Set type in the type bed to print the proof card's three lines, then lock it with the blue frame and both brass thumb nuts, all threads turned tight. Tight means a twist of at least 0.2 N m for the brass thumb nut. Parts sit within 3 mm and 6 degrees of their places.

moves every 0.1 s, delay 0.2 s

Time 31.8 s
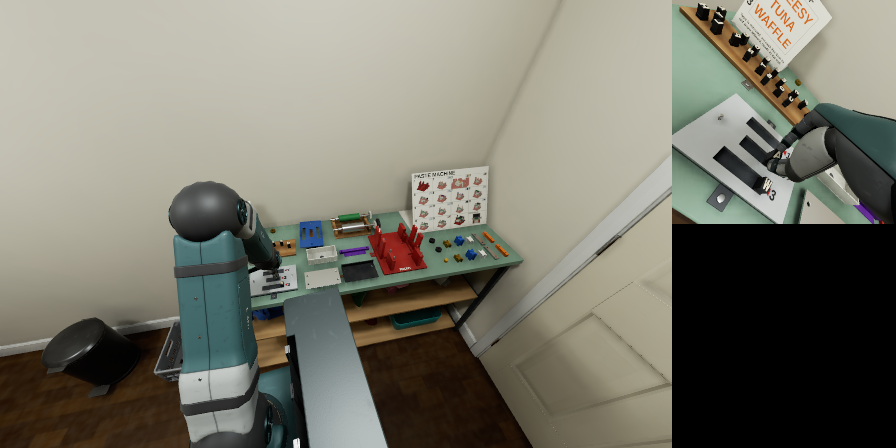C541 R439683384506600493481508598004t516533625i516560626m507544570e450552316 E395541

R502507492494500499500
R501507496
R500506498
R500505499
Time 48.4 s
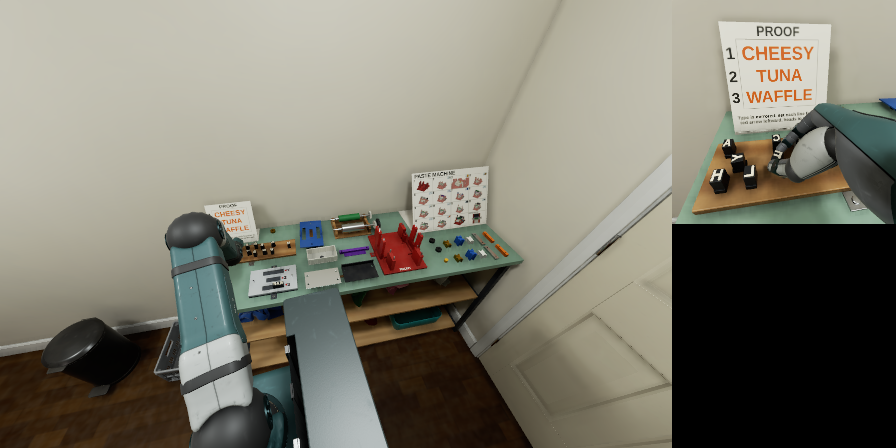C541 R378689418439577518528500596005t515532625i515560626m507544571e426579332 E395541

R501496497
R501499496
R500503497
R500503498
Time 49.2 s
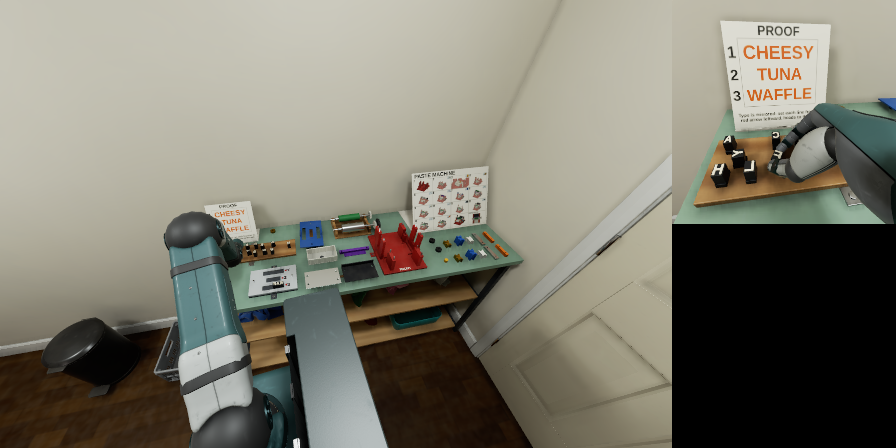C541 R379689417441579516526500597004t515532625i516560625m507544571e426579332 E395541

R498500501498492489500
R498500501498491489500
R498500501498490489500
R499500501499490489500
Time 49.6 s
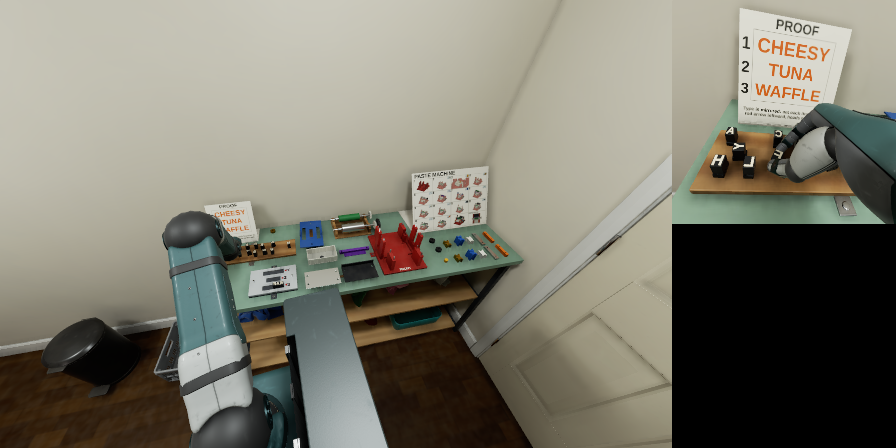C541 R378689417452587507515500599004t515532625i516560625m507544571e426578332 E395541

R499500501499490489500
R498500501500489490500
R498500501500489490500
R498500501501489491500
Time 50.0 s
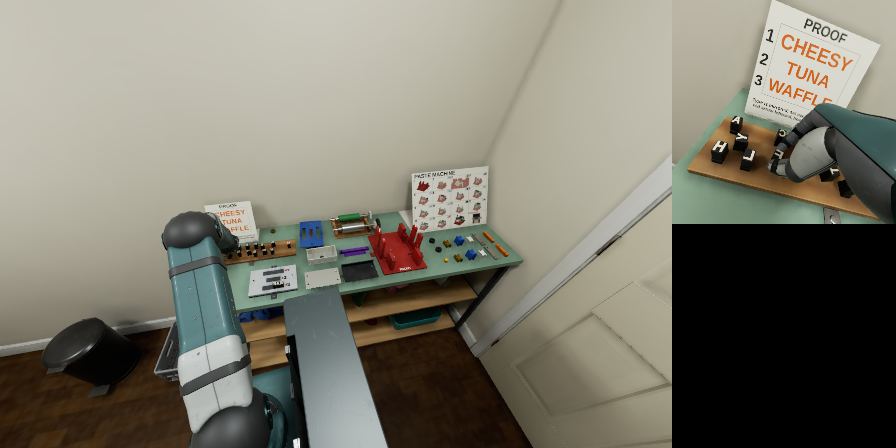C541 R378689417467594500499500600004t515532625i516560625m507544571e426578332 E395541

R498500500501489491500
R498500500501489491500
R498501500502488491500
R498501500502488491500
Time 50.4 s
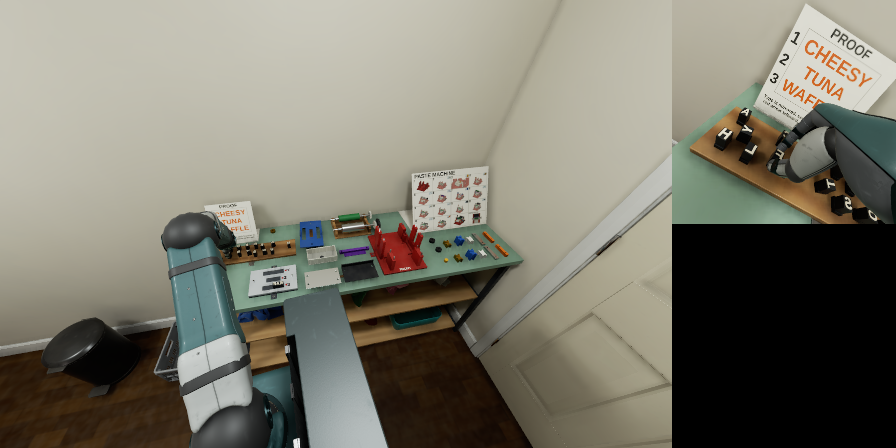C541 R378689417481598496482500598004t515532625i516560625m507544571e425579332 E395541

R498501500502489492500
R498501499503489493500
R498501499503489493500
R498501499502491494500
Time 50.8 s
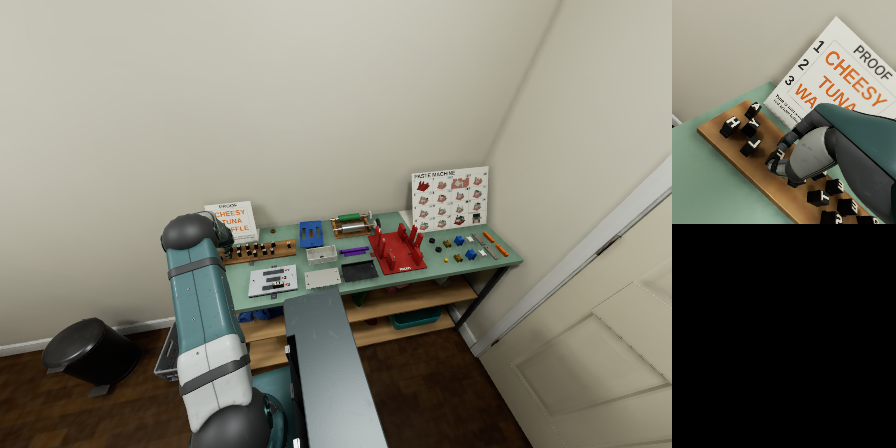C541 R378689417494600498465500594004t515532625i516560625m507544571e424580332 E395541

R499501500502493495500
R499501500501496497500
hold
R500501500500500500500
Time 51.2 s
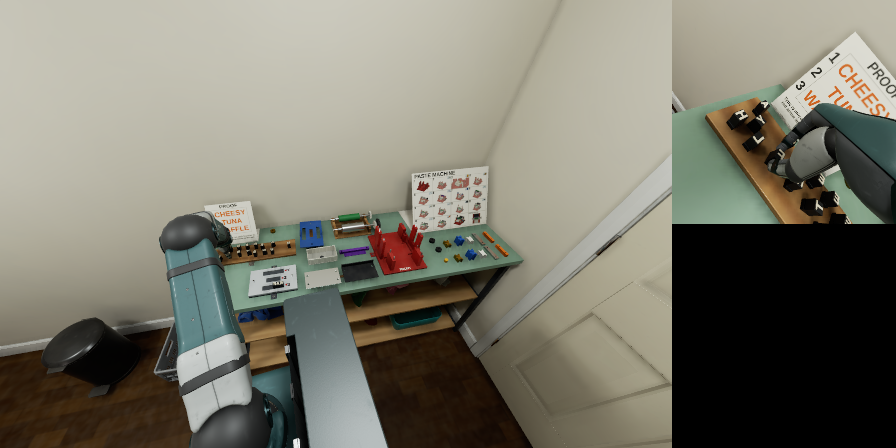C541 R378689417501600500455500589004t515532625i516560625m507544571e424580332 E395541

R500499500
R500490500
R502481499
R512477493500501500500
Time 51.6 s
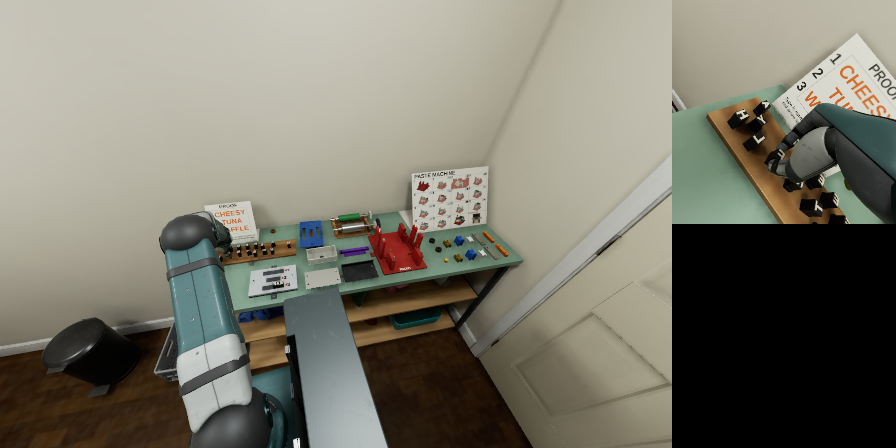C541 R378688417501600500455500589004t515532625i516560625m507544571e424579331 E395541

R523478487500503500500
R533486482500504500500
R539496478500505500500
R542501476500505500500
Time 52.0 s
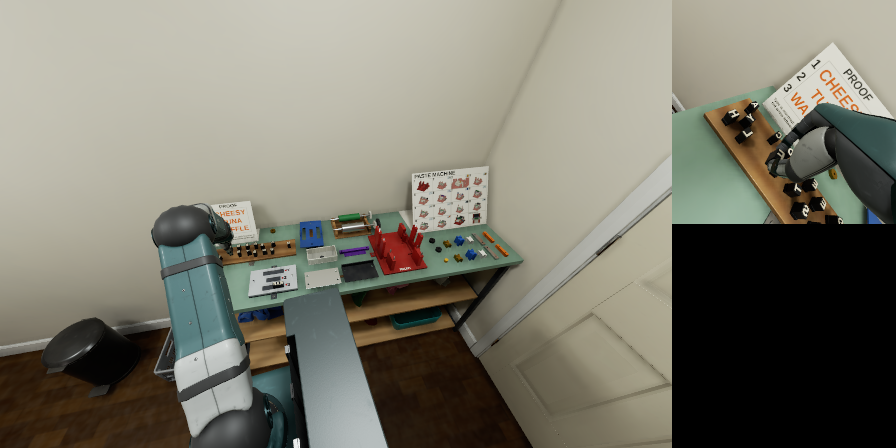C541 R387679412501600501458500591004t515532625i516560625m507544571e429569326 E395541

R543501476499505500500
R543500477499506500500
R543500477499506500500
R543501477500506499500
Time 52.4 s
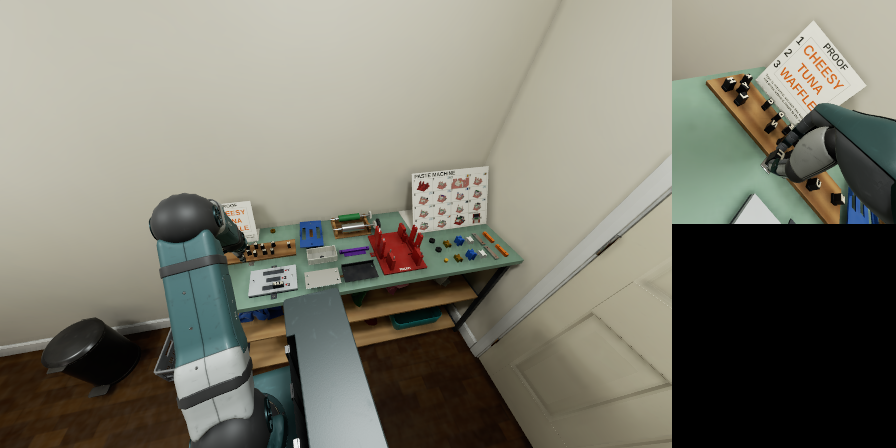C541 R405680401501600501466500594004t515532625i516560625m507544571e437560321 E395541

R543501477500507500500
R540503479499507500500
R535505482499506499500
R526505487500504499500
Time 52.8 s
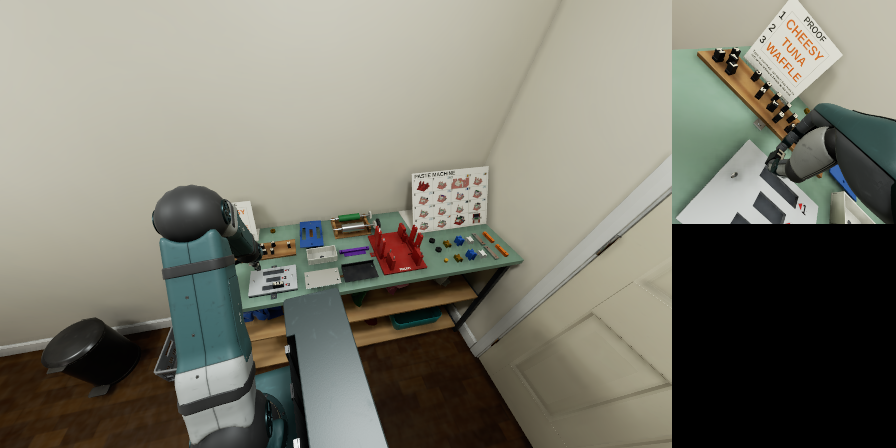C541 R423680391501600501476500597004t515532625i516560625m507544571e444554317 E395541

R518504491500503500500
R510502495
hold
hold
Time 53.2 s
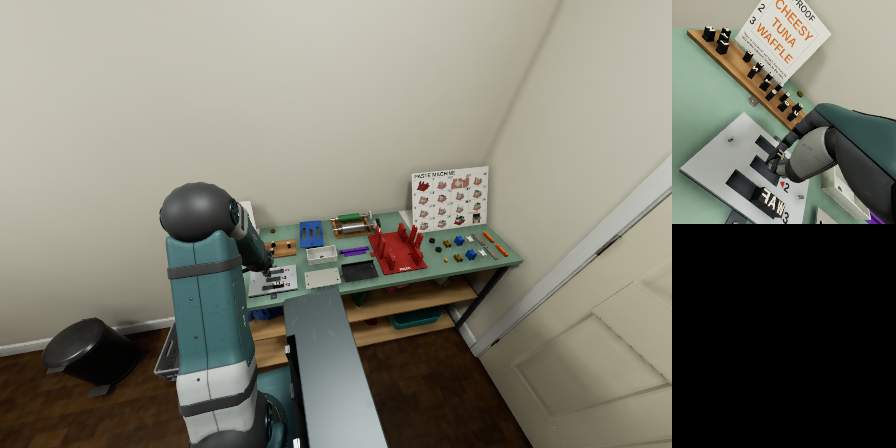C541 R431682386501600501480500598004t515532625i516560625m507544571e447552316 E395541

hold
R501502496497500499500t501503499i500498499m500500499
R502504490494500499500
R502505486491501499500
R502507484490501499500
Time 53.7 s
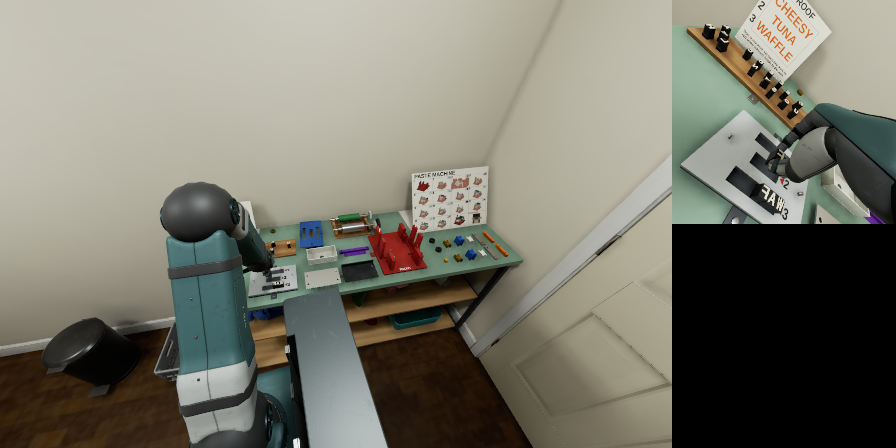C541 R431683385502600497480503598005t515532624i516560625m507544570e447552316 E395541

R502508487492500499500
R502508491494500499500
R501507495
R500506499499500500500
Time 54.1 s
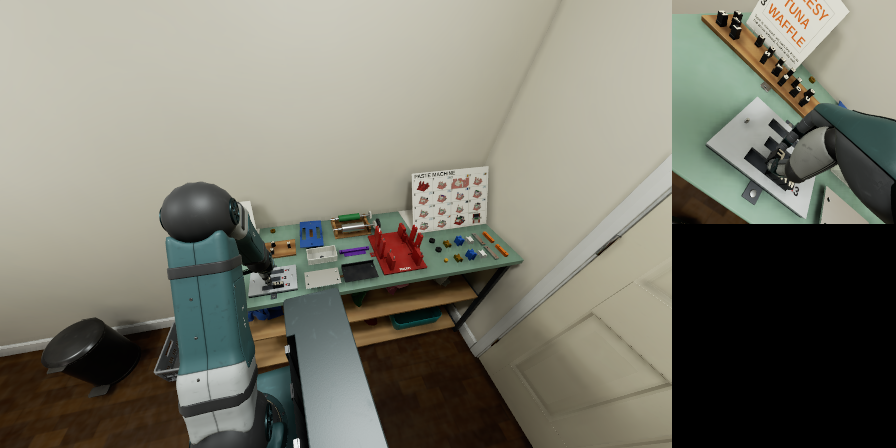C541 R432686378503599485481515597005t515533624i515561625m507544570e447553316 E395541

R500505500
R500503500
R500502500
R500501501
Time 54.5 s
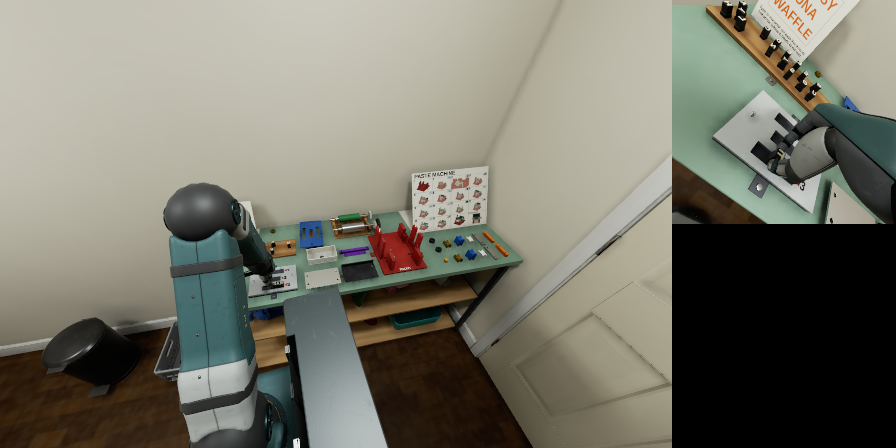C541 R432688378504598483482517597005t515533624i515561625m507544570e447554318 E395541

R499500502
R500500502
R500501500504500501500
R500501497508500501500
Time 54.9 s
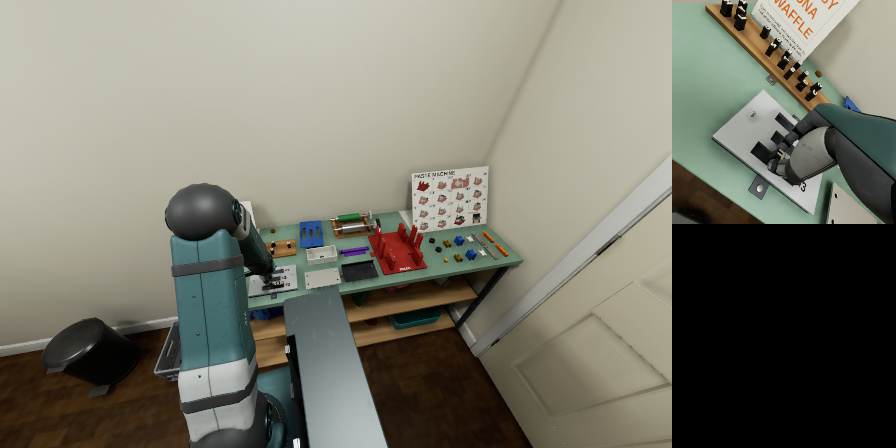C541 R432689378504598483482517597005t515533624i515561625m507544570e447554318 E395541

R501501496509500502500
R501502496508500502500
R502502497507500501500
R503501498505500500500
